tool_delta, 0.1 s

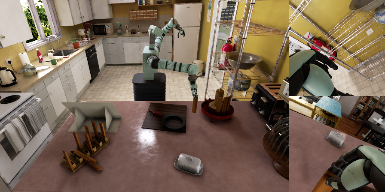R 348 643 1094, 26 95 -14, -45 -1 -89, 6, tips 13 29 104, 20 47 106, 6 48 105. L 425 423 2153, 0 100 0, -98 0 -22, 39, tips 13 -4 105, 13 -75 105, 5 -36 62. Base. Camera 879, -3 50 87, 100 5 0

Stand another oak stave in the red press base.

R518473502500500498494t502515495i498491496m499493497 L500499500500500500500t500500500i500500500m500500500 B500500500
